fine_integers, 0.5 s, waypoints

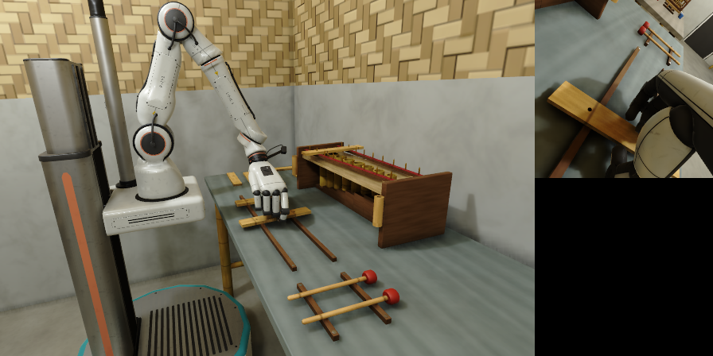R 407 -147 10, 0 0 -100, 6 -100 0, 29, tips 23 32 155, 23 102 157, 9 62 105, -14 57 94, -30 55 84. Base. Camera 111 -1031 434, 28 91 -29, 95 -31 -4
40688,-14683,1002,-31390,-995,28,2850,2335,3198,15457,2323,10169,15658,924,6188,10516,-1395,5716,9400,-2991,5547,8421,0,0,0

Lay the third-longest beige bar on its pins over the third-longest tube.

40673,-14687,1000,-31388,-996,27,1816,2411,3954,15336,2472,9173,15487,925,6188,10421,-1398,5719,9311,-2995,5561,8384,11,-18,0
